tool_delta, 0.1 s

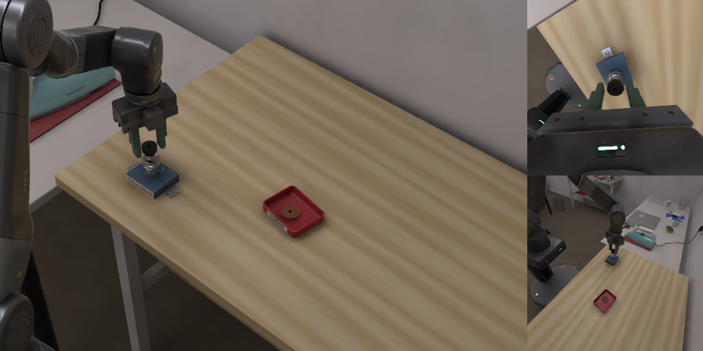R -204 1157 1217, 0 100 0, 85 1 52, 40. Camera 1254, 1 71 70, 100 -1 0

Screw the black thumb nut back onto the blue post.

R500500500499500439500
